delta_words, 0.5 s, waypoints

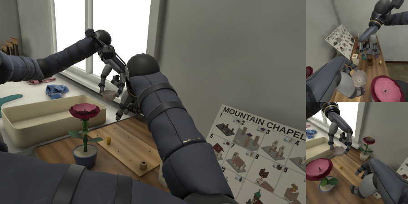R -65 252 554, -42 89 18, 40 0 92, 18, tips 15 23 124, 15 70 126, 6 44 74, -10 40 66, -21 39 59. L -130 225 671, -15 89 -44, -95 0 33, 32, tips 15 -14 124, 15 -78 125, 7 -45 63, -10 -43 56, -22 -42 51. Camera 503, 4 35 94, 99 -11 0

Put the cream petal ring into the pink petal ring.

R right 0 open 1t500500500i500500500m500500499r500500500l500500499 L left 46 down 1 near 36 cw 3 close 15t501491499i501509499m500500500r500500500l501500500
